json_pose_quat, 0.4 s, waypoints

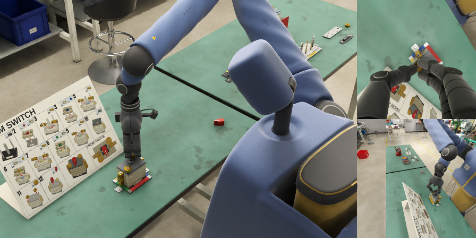R 558 70 105, 0 1 -100, -76 65 1, 0, tips 0 -9 173, 15 11 176, -15 14 177. Base. Camera -477 835 1236, 57 -54 -62, -69 -73 0
{"arm": {"position": [0.558, 0.070, 0.105], "rotation": [0.000, -0.418, 0.908, 0.005], "gripper": 0.000, "thumb": [0.000, -0.009, 0.173], "index": [0.015, 0.011, 0.176], "middle": [-0.015, 0.014, 0.177]}, "base": [0.000, 0.000, 0.000]}

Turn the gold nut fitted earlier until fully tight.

{"arm": {"position": [0.556, 0.068, 0.102], "rotation": [-0.001, -0.117, 0.993, 0.006], "thumb": [0.000, 0.016, 0.157], "index": [0.015, -0.010, 0.165], "middle": [-0.015, -0.011, 0.164]}}
